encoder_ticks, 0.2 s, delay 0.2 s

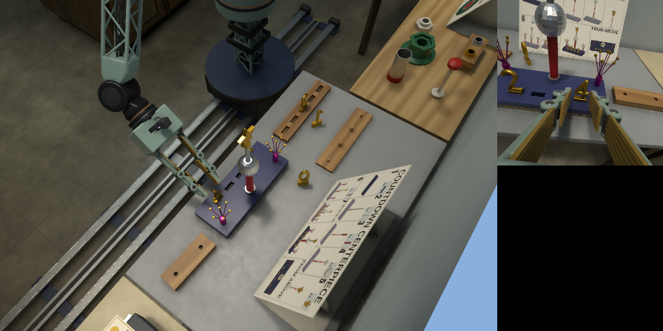R joints 74 64 82 83 53 41, 555 -883 81, 84 -3 -55, -2 -100 2, 39. Torso joints 156. Base. Camera 981 -1179 1077, -32 36 -87, 79 61 -4
2895,2774,2978,2989,2656,2512,39,156,0,0,2048

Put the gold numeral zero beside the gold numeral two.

2889,2670,3038,2807,2614,2627,39,156,0,0,2048
